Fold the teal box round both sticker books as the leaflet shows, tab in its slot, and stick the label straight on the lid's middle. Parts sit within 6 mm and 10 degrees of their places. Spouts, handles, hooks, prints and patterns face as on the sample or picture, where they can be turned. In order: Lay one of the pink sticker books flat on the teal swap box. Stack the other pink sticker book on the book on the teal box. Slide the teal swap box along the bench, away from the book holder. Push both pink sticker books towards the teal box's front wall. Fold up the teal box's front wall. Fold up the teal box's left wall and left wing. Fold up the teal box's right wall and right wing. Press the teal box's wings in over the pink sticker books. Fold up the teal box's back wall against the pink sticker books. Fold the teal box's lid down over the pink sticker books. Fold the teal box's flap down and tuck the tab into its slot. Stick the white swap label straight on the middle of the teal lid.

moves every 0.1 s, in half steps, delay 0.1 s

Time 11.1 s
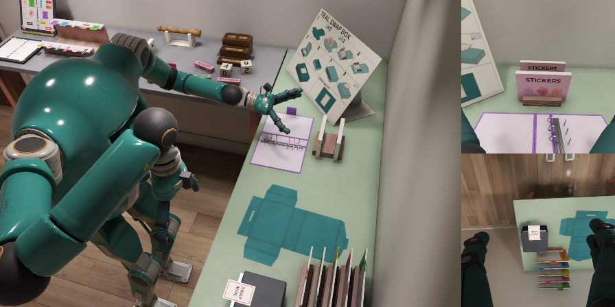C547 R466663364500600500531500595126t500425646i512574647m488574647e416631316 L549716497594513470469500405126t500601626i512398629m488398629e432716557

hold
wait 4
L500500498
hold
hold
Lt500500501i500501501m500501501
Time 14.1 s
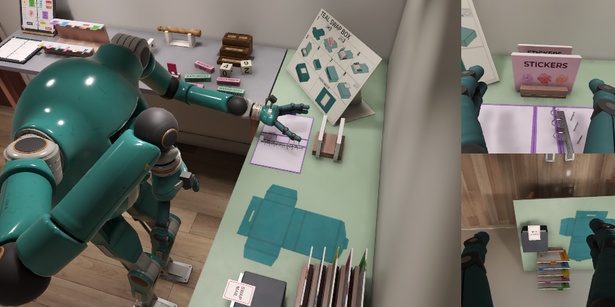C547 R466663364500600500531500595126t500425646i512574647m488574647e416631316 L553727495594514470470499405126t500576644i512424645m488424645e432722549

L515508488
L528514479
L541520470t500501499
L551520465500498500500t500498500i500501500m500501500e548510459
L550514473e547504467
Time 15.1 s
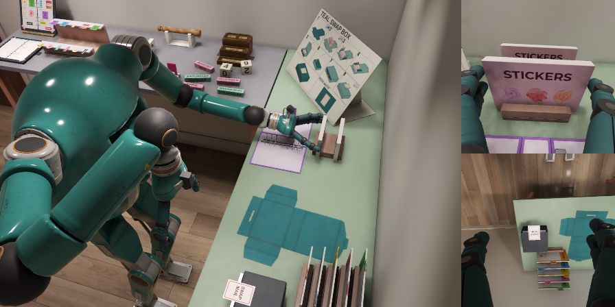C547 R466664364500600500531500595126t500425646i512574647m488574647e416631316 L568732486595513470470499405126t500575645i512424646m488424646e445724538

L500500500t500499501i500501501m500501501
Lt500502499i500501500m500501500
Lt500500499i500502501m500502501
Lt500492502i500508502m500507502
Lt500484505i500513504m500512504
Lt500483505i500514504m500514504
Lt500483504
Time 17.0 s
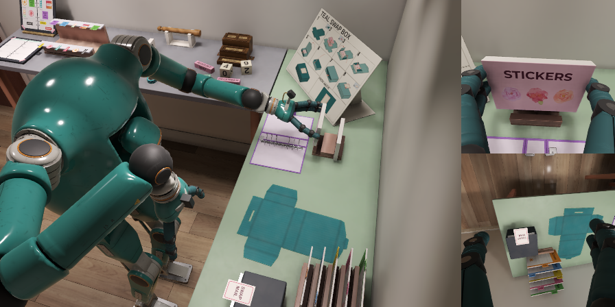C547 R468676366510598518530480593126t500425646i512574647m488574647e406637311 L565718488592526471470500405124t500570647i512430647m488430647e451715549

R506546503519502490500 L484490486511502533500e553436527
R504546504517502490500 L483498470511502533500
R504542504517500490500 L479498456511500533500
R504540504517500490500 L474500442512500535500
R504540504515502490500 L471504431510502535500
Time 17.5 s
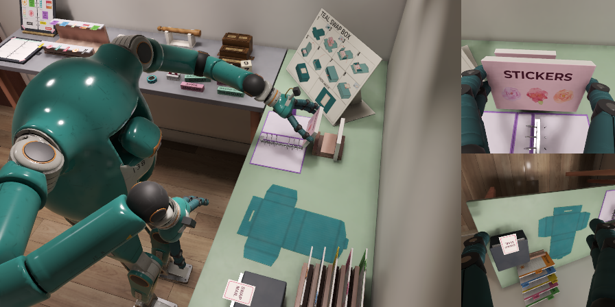C547 R470688367519592534529462588126t500425646i512574647m488574647e397642309 L558717481579556475469501405124t500570647i512430647m488430647e465700554

R504536502513502491500 L470506421512502535500e566488435
R504534502513500493500 L467506413512500535500e569488423
R504530502511500493500 L465506409511500533500e563492411
R502528502510500495500 L462512405511500533500e554494402
R502522502510500495500 L464510405509502533500e548490397
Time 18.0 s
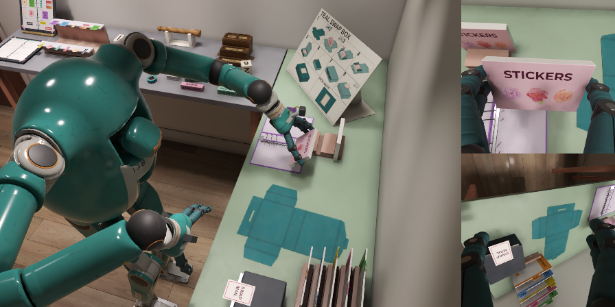C547 R472697368525586544526450582126t500425646i512574647m488574647e391645308 L549719458557580482467502406124t500570647i512430647m488430648e482698536

R502520502510502495500 L464510403509502533500e539488393
R502518502508502495500 L464516403509502533500e533488390
R500514502506500497500 L464516405511500533500e525484389
R500512502504500498500 L465518409512500535500e517480392
R502508502504500498500 L465518413512502535500
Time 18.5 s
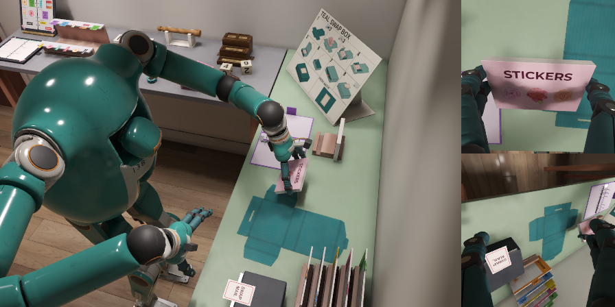C547 R472702369528582550525443578126t500425646i512574647m488574647e388647308 L538723433529595491466501406124t500570647i512430647m488430648e492694507

R500506500 L468522423512502535500
L471526431509502533500
L474540440509502531500
R500500502 L477554450511500531500
L480550462509500525500
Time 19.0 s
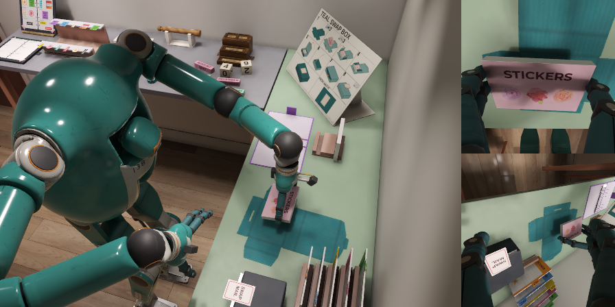C547 R472703369529581551524442578126t500425646i512574647m488574647e388647308 L529731414498600501464500407124t500570647i512430647m488430648e492687479

L487536475506500516500
L495520490503500508500
hold
hold
hold
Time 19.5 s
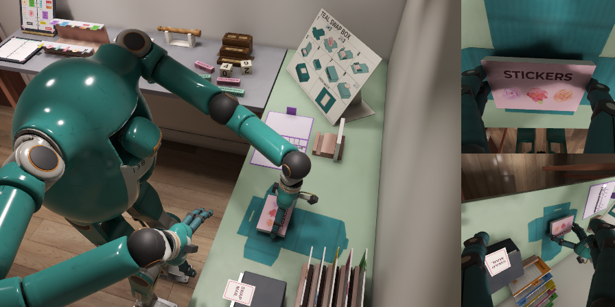C547 R472703369529581551524442578126t500425646i512574647m488574647e388647308 L527738409488599505464500407124t500570647i512430647m488430648e489683467

L496508496500502500500
L489518491502504502500
L487522489504504502500
L491518491502504502500
L495510494
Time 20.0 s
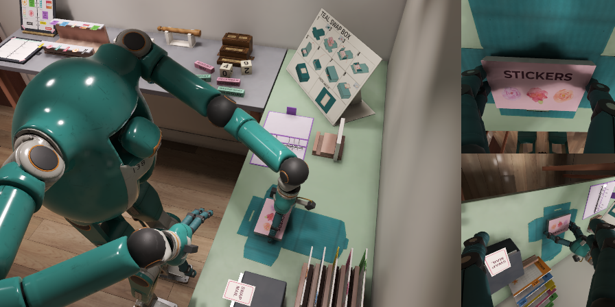C547 R472703369529581551524442578126t500425646i512574647m488574647e388647308 L525742408487599507461501408124t500570647i512430647m488430648e488683465

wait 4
Lt500485503i500514504
L500502500t500492502i500507502m500506502
Lt500500501i500500501m500499500
Lt500501500i500498500
Lt500501500m500499500
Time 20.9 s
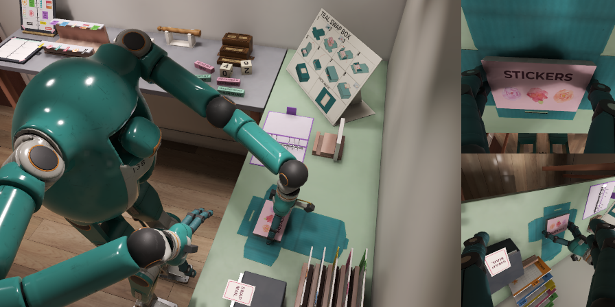C547 R472703369529581551524442578126t500425646i512574647m488574647e388647308 L524742407487599507461501408126t500572646i512429647m488429647e487683464

hold
Lt500502500i500498499m500498499
Lt500502500i500497499m500498499
Lt500502499
hold
hold
Lt500501500
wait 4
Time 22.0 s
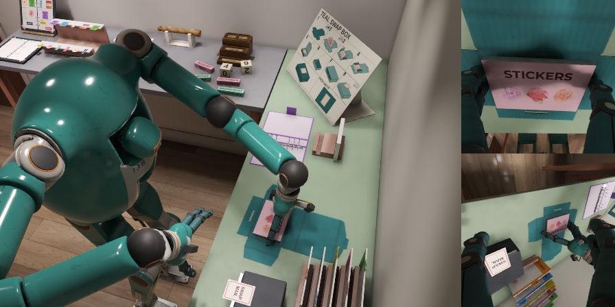C547 R472703369529581551524442578126t500425646i512574647m488574647e388647308 L524743407486599507461501408126t500575645i512425646m488426646e487683464

Li500501500
Lt500499500
hold
hold
hold
hold
hold
hold
hold
Lt500499501
hold
hold
hold
Lt500499500
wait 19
Lt500499500
hold
Lt500498500
Lt500498501
Lt500498501
Lt500498501
Lt500501500i500497499m500497499
Lt500502498m500497498
Lt500502498i500497498m500497498
Lt500503498i500498499m500498499
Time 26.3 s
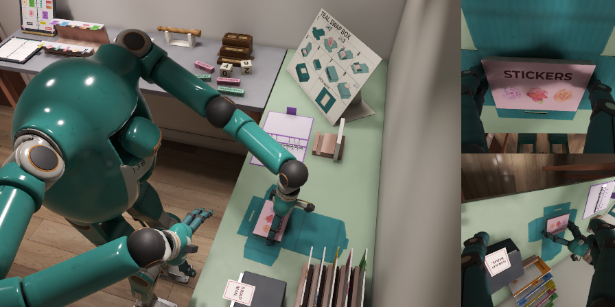C547 R472703369529581551524442578126t500425646i512574647m488574647e388647308 L524743407486599507461501408126t500574646i512423645m488424645e487683464

Lt500504498
Lt500504499
hold
hold
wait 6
L500480500
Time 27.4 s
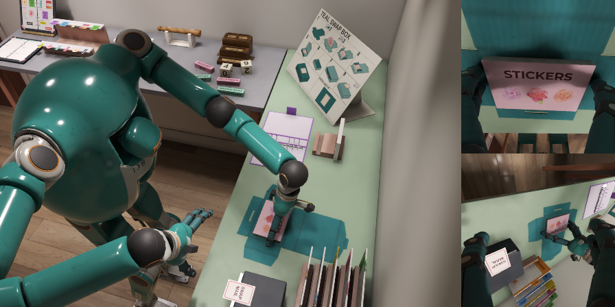C547 R472703369529581551524442578126t500425646i512574647m488574647e388647308 L524743407486599507461501408126t500579643i512421644m488422644e487683464

L502458502500500498500
L507442513497500490500
L513440527494498482500
R500500500 L521446544491498475500e524524582
L524456554489498469500e521528592
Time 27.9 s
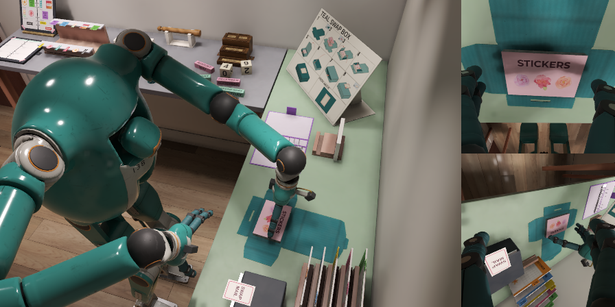C547 R472703369529581551524442578126t500425646i512574647m488574647e388647308 L526732410494600504461502408126t500579643i512421644m488422644e490685471

L524474558486500465500e512534595
L526486560486500465500
L528496561486498465500
L528500561486498465500
L529500563488498465500
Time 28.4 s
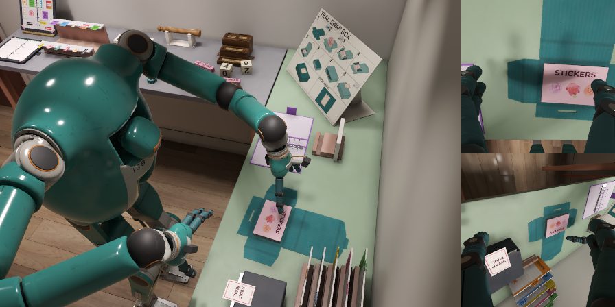C547 R472703369529581551524442578126t500425646i512574647m488574647e388647308 L534725425525597492463502407126t500579643i512421644m488422644e492693496

L531500565488498463500
L531502565488500463500e473520593
L531502567488500465500t500501499m500499499e467516594
L531502567486498465500e461516590
L533504569486498463500
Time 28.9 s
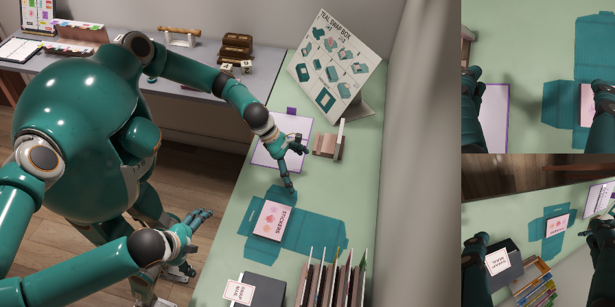C547 R472703369529581551524442578126t500425646i512574647m488574647e388647308 L543725443555581482465503406126t500579643i512421644m488422644e486700521

L533506569488498463500
L533504571488500463500i500499499m500499500
L534504573486500463500e441510572
L534504573486498463500e438510565
L536506573488498463500
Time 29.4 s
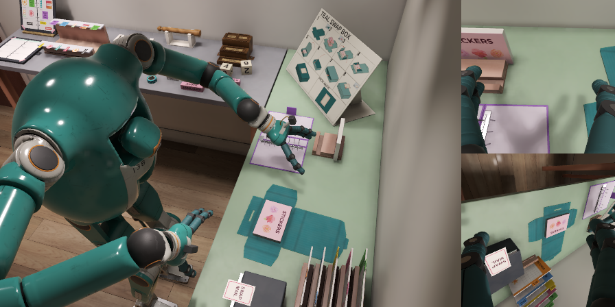C547 R472703369529581551524442578126t500425646i512574647m488574647e388647308 L553726461579556474467502405126t500580642i512421644m488420643e472704543

L536508573488500465500t500501500i500499500e427536530
L536510575486500465500e418556506
L536510575486498465500e422560488
L529508563491498471500e437554476
L521506546494500479500e455544470
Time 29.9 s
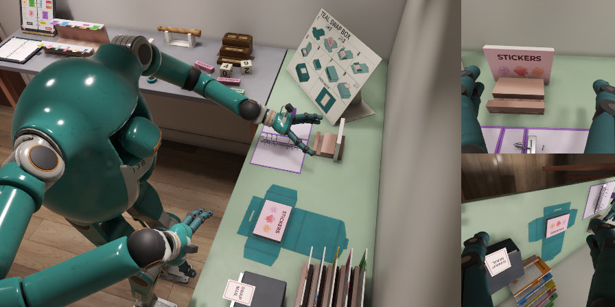C547 R472703369529581551524442578126t500425646i512574647m488574647e388647308 L563727481592524470469500405126t500582642i512420643m488420644e453714549

L510506523497500488500
hold
L502498500
hold
L504500498
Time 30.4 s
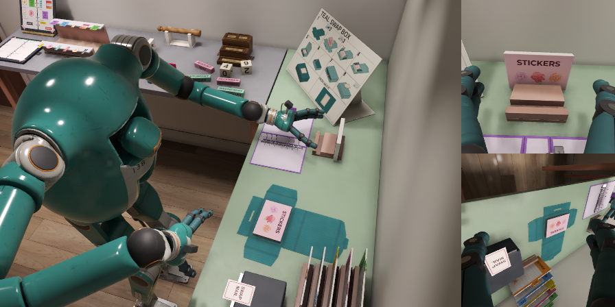C547 R472703369529581551524442578126t500425646i512574647m488574647e388647308 L566728487594514470469500405126t500581642i512420643m488420644e447720545

L515508492
L533516489t500498501i500502501m500501501
L551520485
L560520480498498500500t500498501i500503501m500502501
L553514483t500498501i500502501m500502501
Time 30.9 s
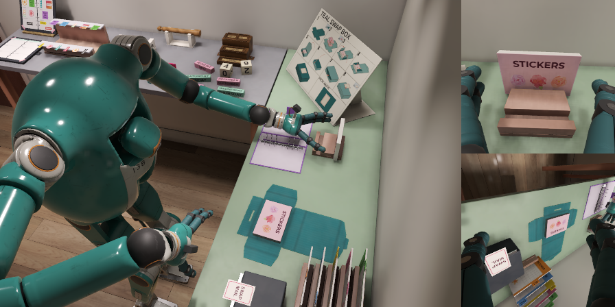C547 R472703369529581551524442578126t500425646i512574647m488574647e388647308 L575731485594514470470500405126t500580643i512421644m488421644e452720540

L539506488t500496502i500504502m500504502
L525500493m500506502
L514500495i500502501m500503501
L506500497t500496502i500504502m500505502
Lt500500501i500501500m500499500
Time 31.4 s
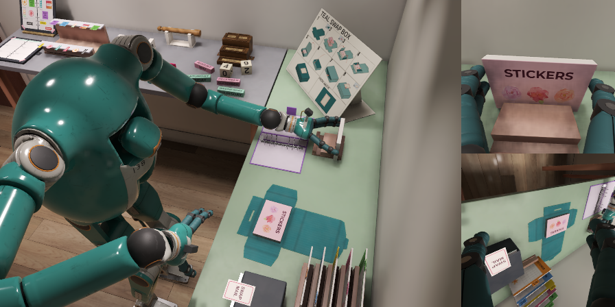C547 R472703369529581551524442578126t500425646i512574647m488574647e388647308 L583732482595513470470499405126t500576645i512425646m488426646e459720532

Lt500501500i500499500
Lt500499500i500500499m500499500
Lt500495501i500503501m500504501
Lt500496500i500503500m500504500
Lt500498501i500503501m500502501
Lt500492503i500507503m500505502
Lt500484505i500512504m500511504
Lt500483505i500514504m500513504
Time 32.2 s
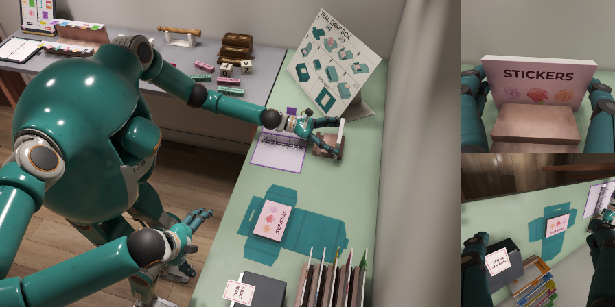C547 R472703369529581551524442578126t500425646i512574647m488574647e388647308 L583732482595514470470499405126t500572646i512428647m488428647e459720532

Lt500483504m500513503
Lt500484504
hold
hold
L500482500
L498460500e513476531
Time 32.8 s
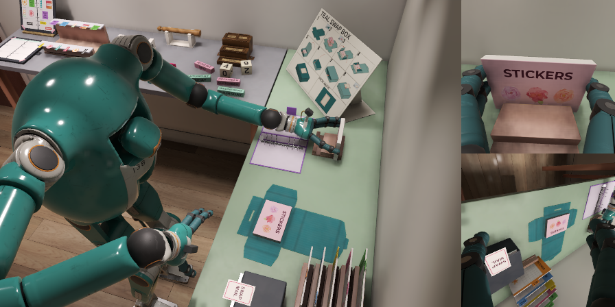C547 R472703369529581551524442578126t500425646i512574647m488574647e388647308 L583732482595513471470499405124t500571647i512429647m488430647e459720532

L494438503503500506500e524454554
L486432503505500512500e529438567
L480442504508502521500e535422571
L476458504509502529500e539412564
L472476497511502533500
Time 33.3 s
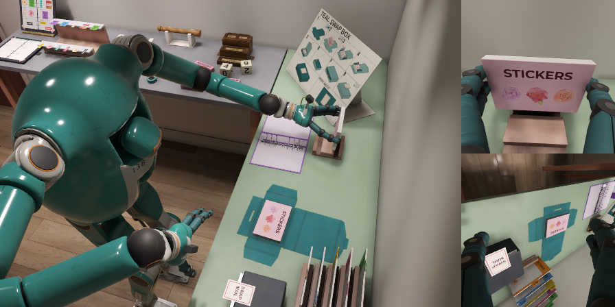C547 R472703369529581551524442578126t500425646i512574647m488574647e388647308 L580719483593523471470500405124t500571647i512429647m488430647e465707546

L469492487512502535500
L465498471512502535500
L464496457512500535500
L458498442512500535500e547470469
L455500430512502535500e550476457
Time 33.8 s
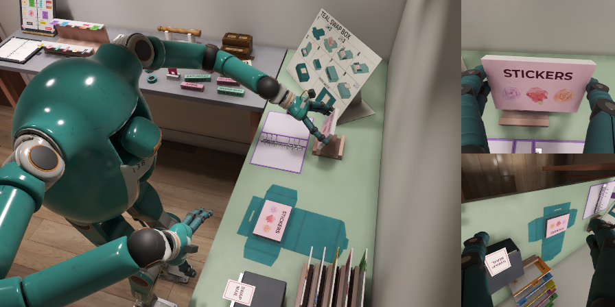C547 R472703369529581551524442578126t500425646i512574647m488574647e388647308 L570717478580554474469501405124t500571647i512429647m488430647e475691551

L452502420510502535500e550486441
L449502413510500535500e551492424
L449504411512500535500
L450504409511502533500
L450506409509502531500
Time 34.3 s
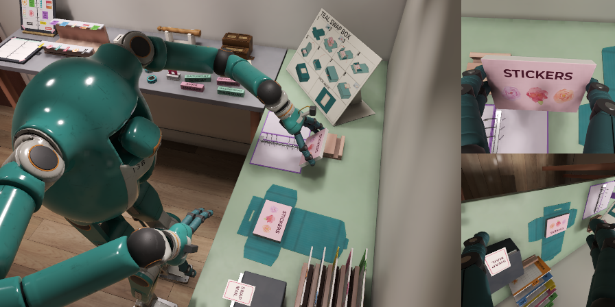C547 R472703369529581551524442578126t500425646i512574647m488574647e388647308 L556718457558579481467501406124t500571647i512429647m488430647e489688534

L450506407509500531500
L450508409511500533500e530486396
L450508409511502533500e521480395
L451512413511502533500e511482394
L453512414510500535500e503482393
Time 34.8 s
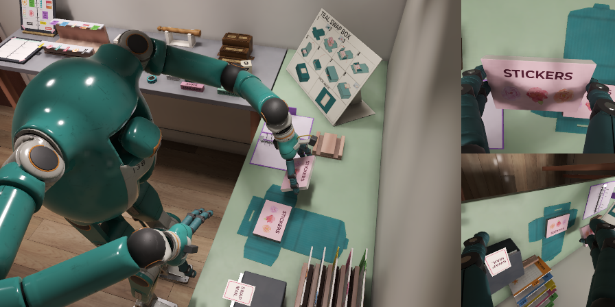C547 R472703369529581551524442578126t500425646i512574647m488574647e388647308 L542720432532594490465501406124t500571647i512429647m488430647e497685506

L454516424512500535500
L459520434511502533500
L464536443509502531500
L465552451509502531500m500514504
L474550464508500523500
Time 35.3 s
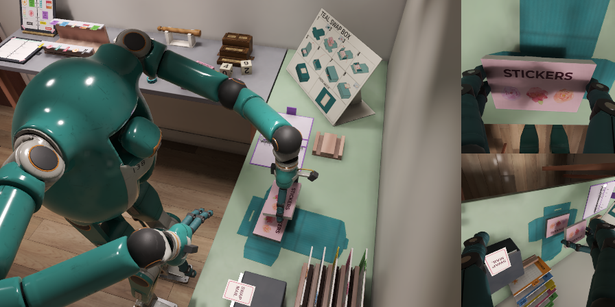C547 R472703369529581551524442578126t500425646i512574647m488574647e388647308 L529726413501600500464500407124t500571647i512429647m488430647e495681479

L484536478506500516500
L491520491503500508500
hold
L500500500
hold
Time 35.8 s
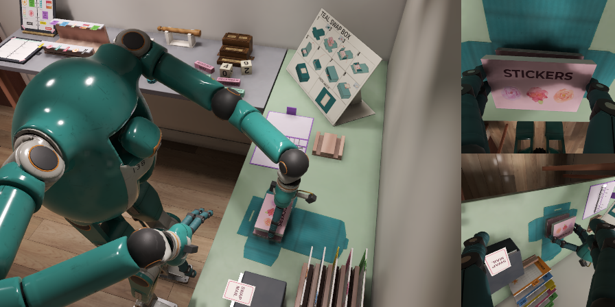C547 R472703369529581551524442578126t500425646i512574647m488574647e388647308 L525734408488599505464500407124t500571647i512429647m488430648e491679468

L500502500
L498510500500502500500
L496520500502504500500
L496524500502504500500
L496522498502504500500
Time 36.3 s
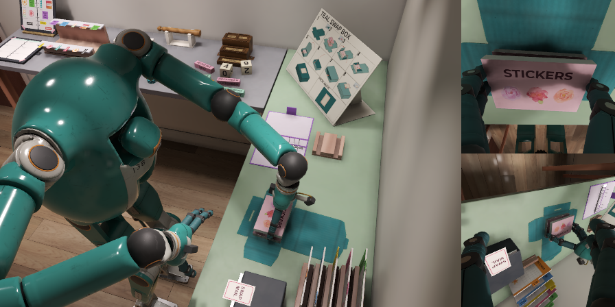C547 R472703369529581551524442578126t500425646i512574647m488574647e388647308 L524737408488599506462501407124t500571647i512429647m488430648e491680468

L498514500
hold
hold
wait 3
Lt500488503i500510502m500511503
Lt500491503i500507502m500509503
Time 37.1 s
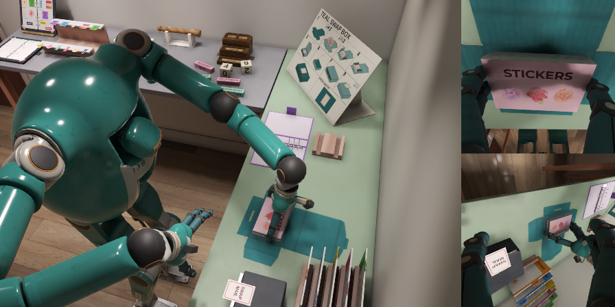C547 R472703369529581551524442578126t500425646i512574647m488574647e388647308 L524740408488599507461501408124t500571647i512429647m488430648e490681467

L500500500t500495501i500504501m500504501
Lt500499500i500500501m500501500
Lt500501500i500499500m500499500
Lt500502500i500498500m500498500
Lt500502499i500497499m500497499
Li500498499
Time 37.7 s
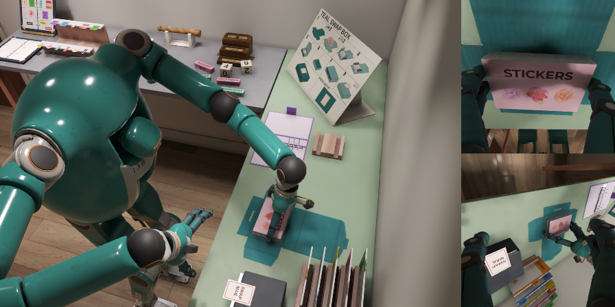C547 R472703369529581551524442578126t500425646i512574647m488574647e388647308 L524740408488599507461501408126t500574646i512426647m488427647e490681467

Lt500501499i500498499m500498499
Lt500502499i500498499m500498499
Lt500503499m500498499
Lm500498499
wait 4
Lt500503498i500496498m500497498
hold
hold
Li500499499
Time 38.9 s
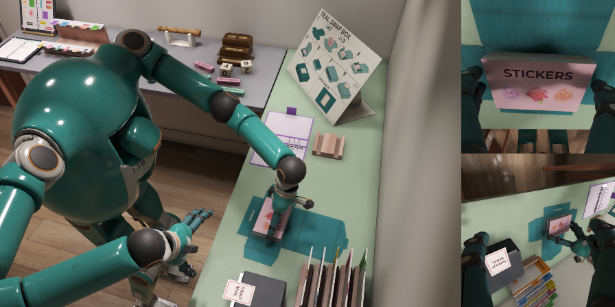C547 R472703369529581551524442578126t500425646i512574647m488574647e388647308 L524740408488599507461501408126t500580643i512422644m488422644e490681467

hold
hold
Lt500502499i500497499m500497499
hold
Li500498499m500498499
hold
hold
hold
Lt500503498i500497498m500497498
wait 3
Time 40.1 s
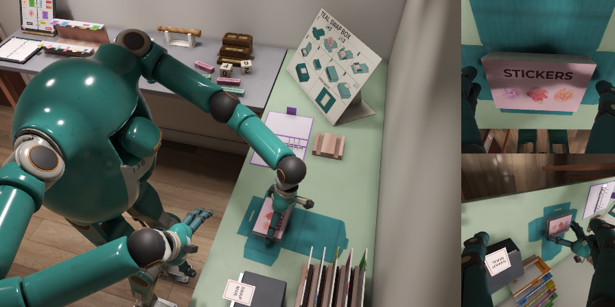C547 R472703369529581551524442578126t500425646i512574647m488574647e388647308 L524740408488599507461501408126t500585640i512416641m488416641e490681467

Lt500503498i500497498m500497498
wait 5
Rt500498499i500502499m500502499
Rt500491495i500509496m500509496
Rt500482488i500519489m500519489
Rt500477483i500524485m500524485
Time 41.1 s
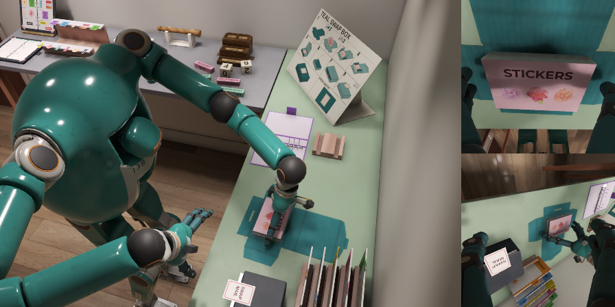C547 R472703369529581551524442578126t500422644i512576646m488576646e388647308 L524740408488599507461501408126t500588637i512413639m488413639e490681467

Rt500481485i500520486m500520486
Rt500489491
Rt500496496
hold
hold
